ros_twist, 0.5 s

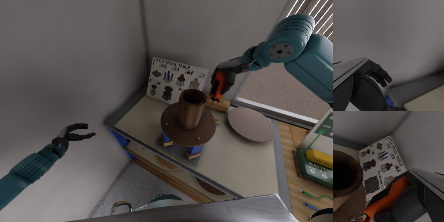R 472 -257 354, 0 -1 -100, 98 19 0, 35, tips 17 22 124, 24 72 125, 4 72 125. L 457 344 156, 58 -58 -57, -71 -71 0, 57, tips 15 -11 124, 21 -83 125, 4 -83 125. Base. Head -6 48. Camera 126 -8 625, 66 -7 -74, -10 -99 0

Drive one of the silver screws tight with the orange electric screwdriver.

right_twist: {linear: {x: 0.002, y: 0.001, z: -0.013}, angular: {x: -0.01, y: 0.00, z: 0.00}}
right_gripper: {position: 0.020}
right_thumb: {thumb_x: 0.000, thumb_y: 0.000, thumb_z: 0.000}
right_index: {index_x: 0.000, index_y: 0.000, index_z: 0.000}
right_middle: {middle_x: 0.000, middle_y: 0.000, middle_z: 0.000}
left_twist: {linear: {x: 0.000, y: 0.000, z: 0.000}, angular: {x: 0.00, y: 0.00, z: 0.00}}
left_gripper: {position: 0.057}
left_thumb: {thumb_x: 0.000, thumb_y: 0.000, thumb_z: 0.000}
left_index: {index_x: 0.000, index_y: 0.000, index_z: 0.000}
left_middle: {middle_x: 0.000, middle_y: 0.000, middle_z: 0.000}
cmd_vel: {linear: {x: 0.000, y: 0.000}, angular: {z: 0.000}}
head: {pan: 0.00, tilt: 0.00}
